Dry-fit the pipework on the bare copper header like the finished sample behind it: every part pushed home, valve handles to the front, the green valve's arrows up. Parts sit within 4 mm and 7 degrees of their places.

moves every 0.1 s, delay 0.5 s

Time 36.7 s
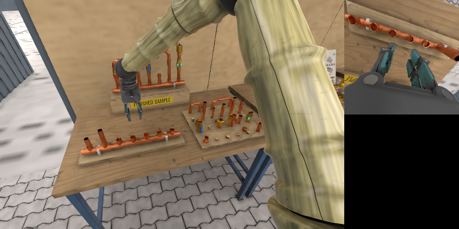C537 R453618411500600500403500474040e530495348 E486537

R550501525e532507504
R550501524e532508503
R551501525
R551502525
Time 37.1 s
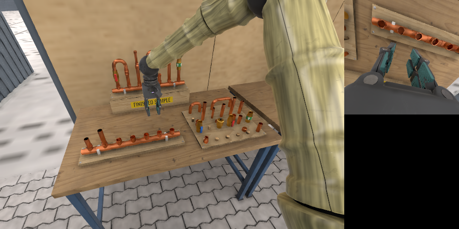C537 R475618422500600500403500474040e546496350 E486537

R550501525
R550501524e529512503
R551501524e529514503
R551502525e527515503
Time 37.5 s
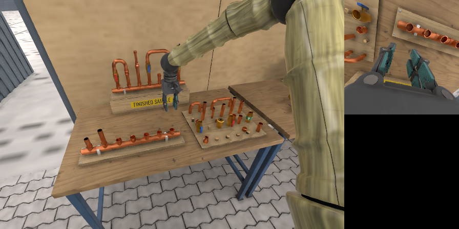C537 R500619434500600500403500474040e564500352 E486537

R549502525
R546502523
R540504519
R528507513
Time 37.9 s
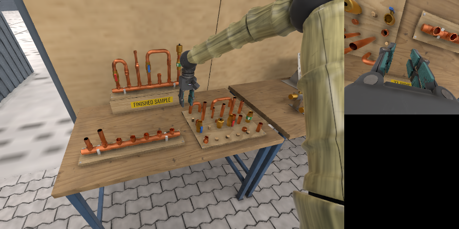C537 R519620443500600500403500474040e574504353 E486537

R516507508
R505503504
hold
hold
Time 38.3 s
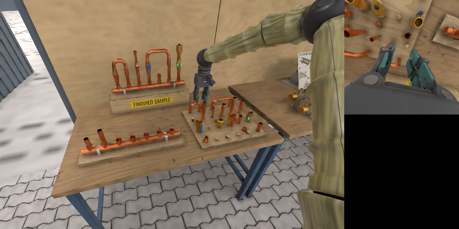C537 R542621454500600500403500474040e586512354 E486537

hold
hold
R500508499e503505502
R500517499e503509505
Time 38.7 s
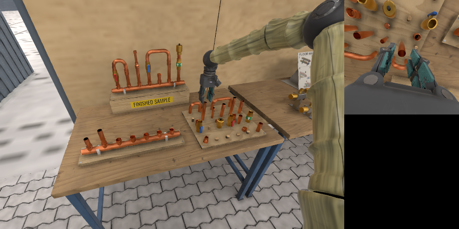C537 R546623456500600500403500474040e587514355 E486537

R500524499
R500524500
R499518499
R499511499
hold
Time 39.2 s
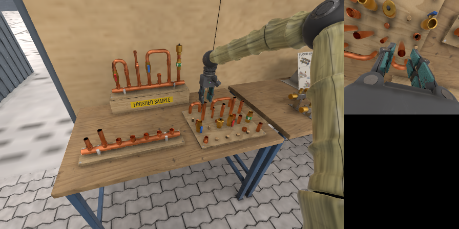C537 R546624456500600500403500474040e587514356 E486537

R500501500
R500499500500500500461
hold
hold
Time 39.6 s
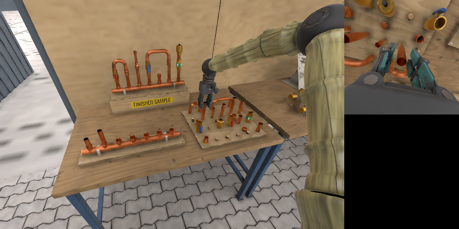C537 R546634456500600500403500474040e587519358 E486537

R499500500
R499499500
R499493500
R499485499
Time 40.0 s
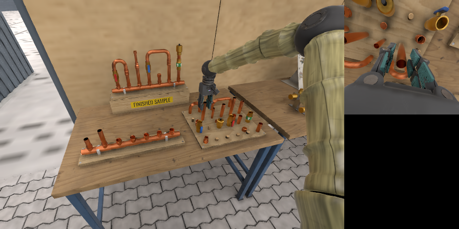C537 R546636456500600500403500474035e587519359 E486537

R499476499
R499471499e504489492
R494470497e502488492
R487473493
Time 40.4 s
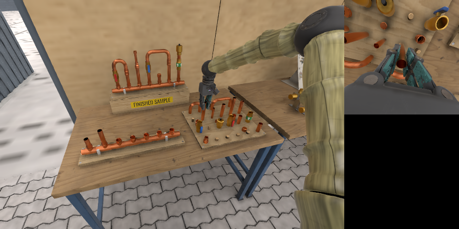C537 R546636456500600500403500474019e587519359 E486537

R474480487
R461488481
R454494477e480486497
R453496476e480487497
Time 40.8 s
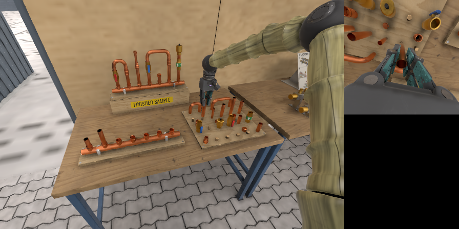C537 R546627456500600500403500474019e587515356 E486537

R453496476e478487497
R451495476e476487497
R451496476e474488497
R452496476e473489497
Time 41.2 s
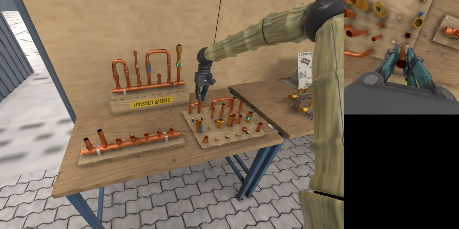C537 R536618451500600500403500474019e583508353 E486537

R452496476e473490497
R452496476e472491497
R452496476e471491497
R451496475e470492496
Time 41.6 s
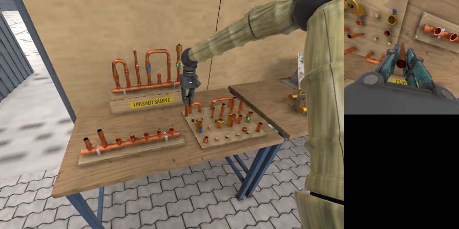C537 R512616440500600500403501474019e570501351 E486537

R452496476e469493496
R452496476e469494496
R452496476e469495496
R452497476e468496495
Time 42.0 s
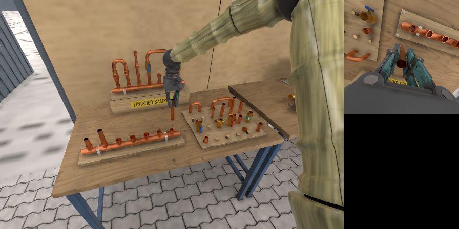C537 R494615431500600500403501474019e561497350 E486537

R452497476e467497494
R452496476e467498494
R452496476e467498494
R453496477e467499493
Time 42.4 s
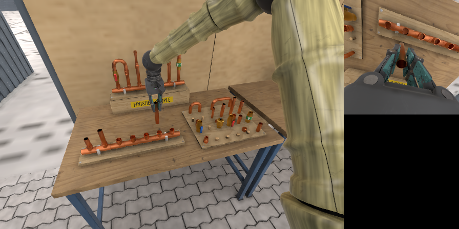C537 R471613420500600500403500474019e544494348 E486537

R456498478e469501493
R460500480e472503494
R470503485
R482505491
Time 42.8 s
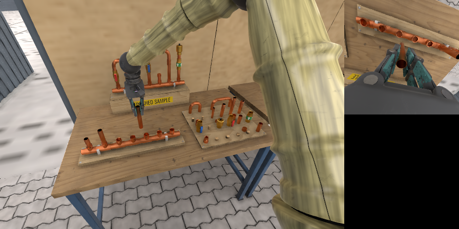C537 R452612411500600500403500474019e533492346 E486537

R492504496
hold
hold
R500502495
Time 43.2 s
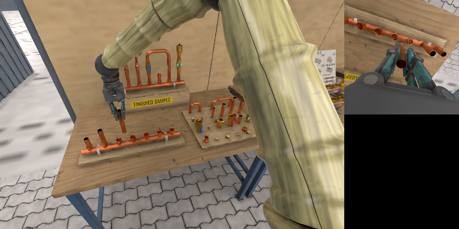C537 R433611401500600500403500474019e519492343 E486537

R500505491
R500507491
R500508494
R500510497
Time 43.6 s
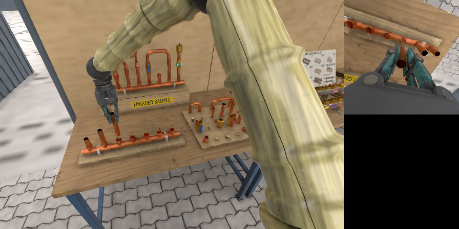C537 R428613399500600500403500474019e515493343 E486537

R500509499
R500509500
R500510500
R500512500
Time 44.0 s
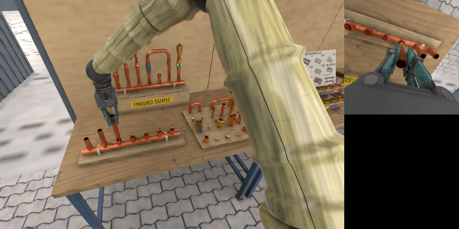C537 R428615397500600500403500474019e514493342 E486537

R500510500
R500506500
hold
hold
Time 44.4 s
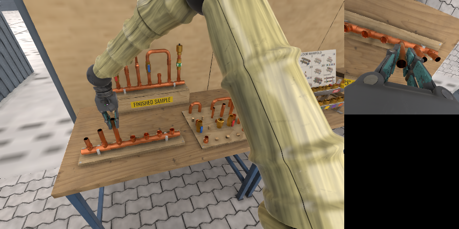C537 R428619396500600500403500474019e513494342 E486537

R500500500
hold
hold
hold
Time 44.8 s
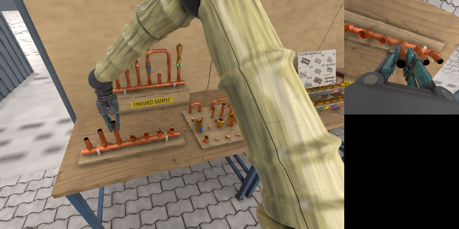C537 R428622396500600500403500474019e512496343 E486537

R500500500500500500516
hold
hold
hold
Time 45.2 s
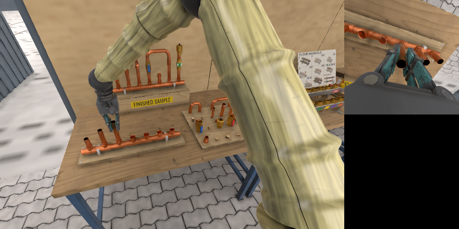C537 R428622396500600500403500474019e512496343 E486537

R499498500
R500494500
R500488499
R500481499
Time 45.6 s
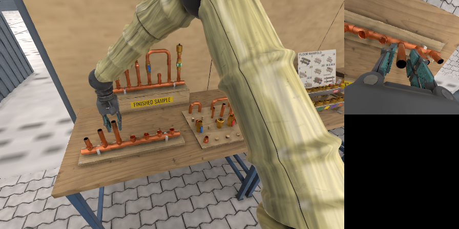C537 R428622396500600500403500474035e512496343 E486537

R501476500
R505473502
R513477506500500499504
R524486512e522495502
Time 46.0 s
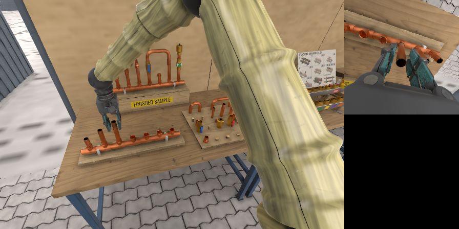C537 R428620396500600500403500474035e513494343 E486537

R535497516
R545504521
R549506523
R549507522
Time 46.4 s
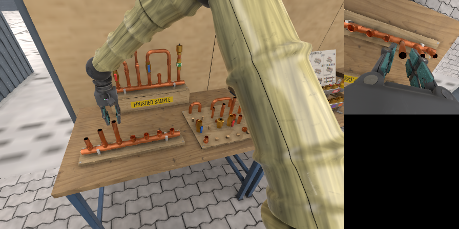C537 R430611397500600500403500474035e515491340 E486537

R549507523500500500500e536504510
R549507523e537506510
R549507523
R549507523
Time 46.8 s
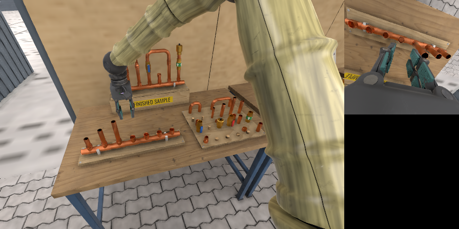C537 R446610404500600500403500474039e526489341 E486537

R548507523
R549507523e533509506
R550507523
R550507523
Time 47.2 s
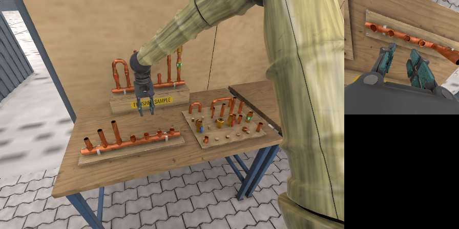C537 R467613414500600500404500474039e542491345 E486537

R548506523
R548507522e531512505
R549507523
R550508523500500500500
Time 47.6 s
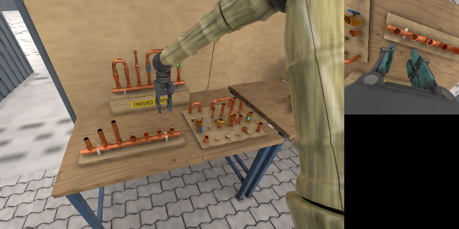C537 R492616425500600500403500474039e559495348 E486537

R549507523
R548506523e527516503
R548506523e526517503
R549507523e524517503
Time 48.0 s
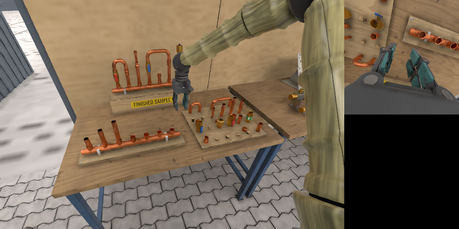C537 R510619433500600500404500474039e570499350 E486537

R549507523e522517503
R549507522e520517503
R549507522e519518504
R549507523e518519504
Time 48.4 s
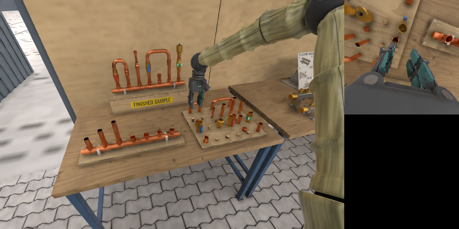C537 R535623445500600500403500474039e585507352 E486537

R548507523e516520505
R544508521e513521506
R537509518
R525510512
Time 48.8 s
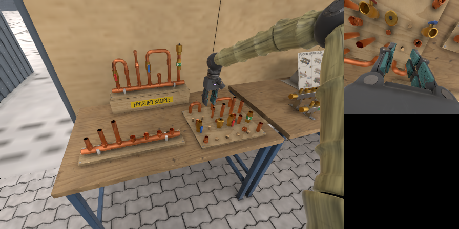C537 R554625453500600500404500474039e592512353 E486537

R514508507
hold
hold
R499498499
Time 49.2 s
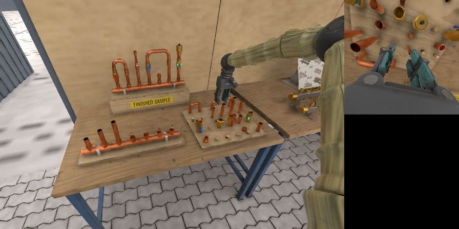C537 R574629462500600499403500474039e599522355 E486537

hold
hold
hold
hold
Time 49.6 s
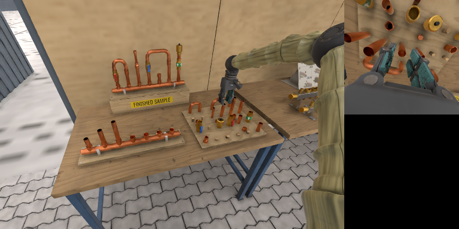C537 R579632465500600500403500474039e600526356 E486537

hold
R498499500
R498499500
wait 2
R499508499
R499517499
R499524500
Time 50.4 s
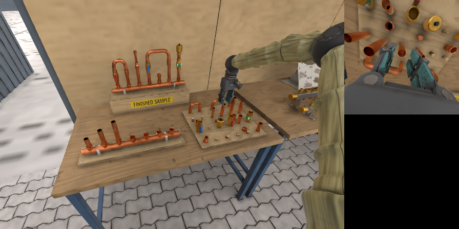C537 R579632465500600500403500474039e600526356 E486537

R500524500
R500519499
R500511499
R499505499
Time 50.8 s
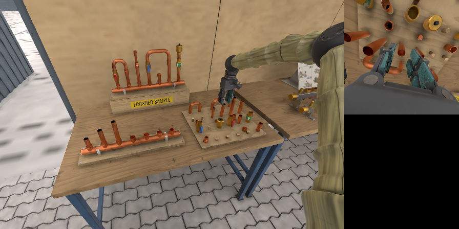C537 R579633465500600500404500474039e600526357 E486537

hold
hold
R500499500500500500461
hold
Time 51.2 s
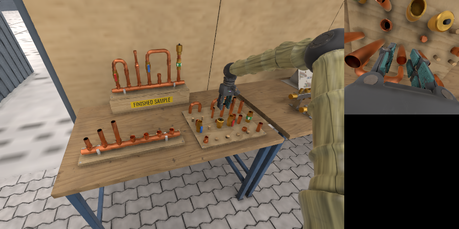C537 R579643465500600500404500474039e599531359 E486537

hold
R499499499
R499498499
R499492499
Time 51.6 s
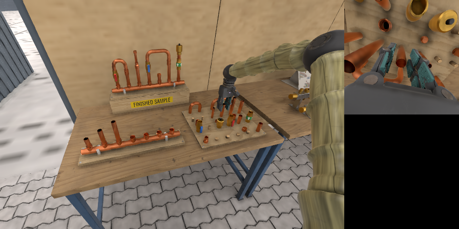C537 R579644465500600500404500474039e599531359 E486537

R499484500e504495496
R499476500
R499471499
R494466496
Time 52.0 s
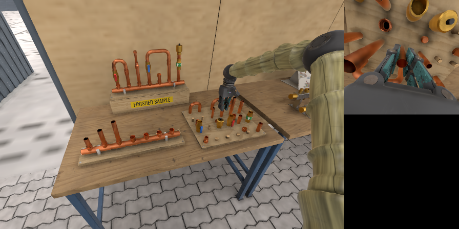C537 R579644465500600500404500474018e599531359 E486537

R486463493
R473466487
R461474481e491476490
R453485478e488478492
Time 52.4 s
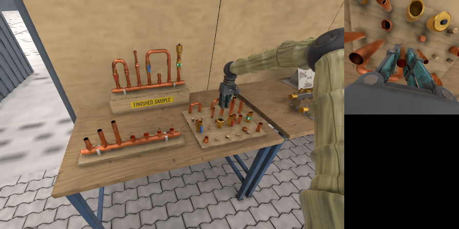C537 R579639465500600500403500474018e600529358 E486537

R450493477e485481495
R449497477e482483497
R449499476e480484497
R450499476e479485498
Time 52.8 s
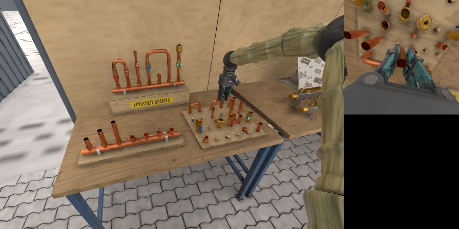C537 R573624462500600500404500474018e598520354 E486537

R450499476e478486498
R449499476e476486499
R450499476e475487499
R450498476e474488499
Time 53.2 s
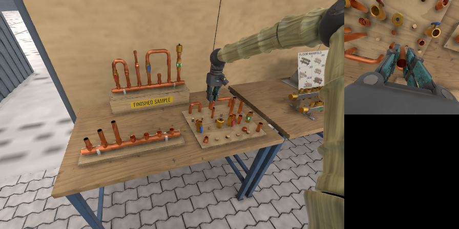C537 R549620451500600500403500474018e590509351 E486537

R450499476e473489499
R450499476e471490499
R449500476e470491499
R449499476e469492499
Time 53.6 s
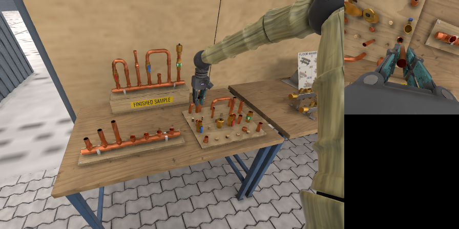C537 R530620443500600500403500474018e582504351 E486537

R450499477e469492499
R450499477e468493498
R450499476e467494497
R450499476e466496497
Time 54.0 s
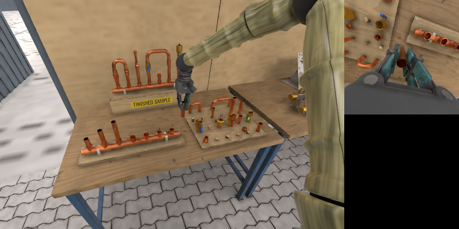C537 R509620433500600500403500474018e570499350 E486537

R450499477e466496497
R450499477e465497496
R451500477e465498495
R453501477e467500496
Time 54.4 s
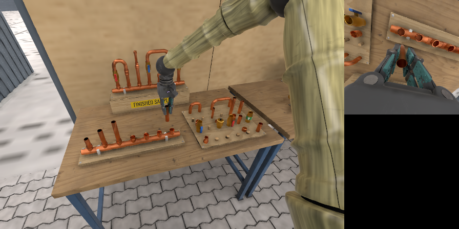C537 R487620423500600500403500474018e555495349 E486537

R458502480e470501497
R469504485e477503498
R481506491e485504500
R492504496e494503501
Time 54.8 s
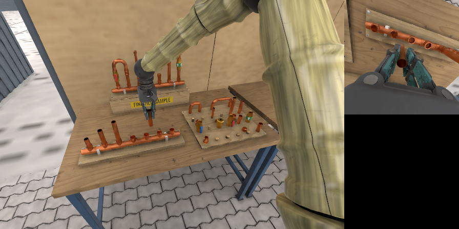C537 R465620413500600500404500474018e540493348 E486537

R498501499
hold
hold
hold
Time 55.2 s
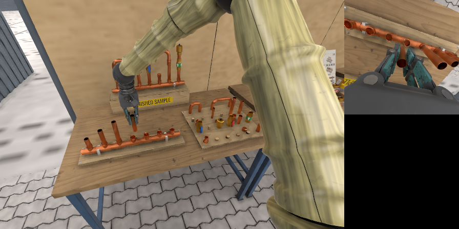C537 R448621405500600500403500474018e527494346 E486537

hold
R501500500
hold
hold
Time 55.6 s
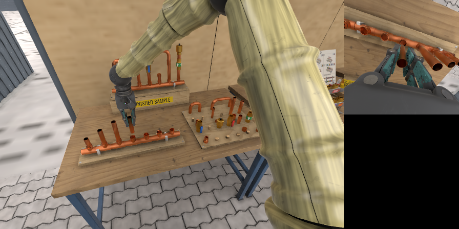C537 R445622404500600500404500474018e525494346 E486537

R500500500
hold
R500500499
R500502495
R499505492
R499508492
R500509495
R500509497
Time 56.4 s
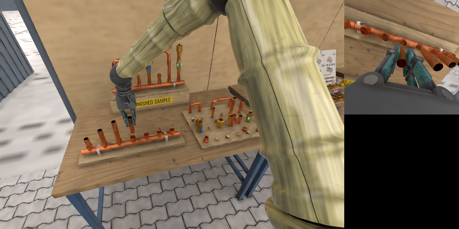C537 R445622404500600500404500474018e525494346 E486537

R500508499
R500509500
R500511500
R500512499
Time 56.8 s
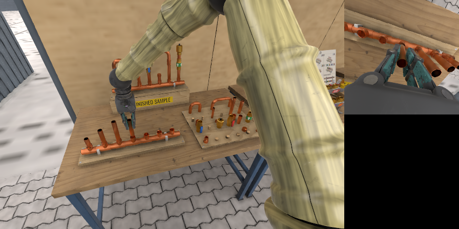C537 R445625401500600500404500474018e524494346 E486537

R500511499
R500506499
hold
hold
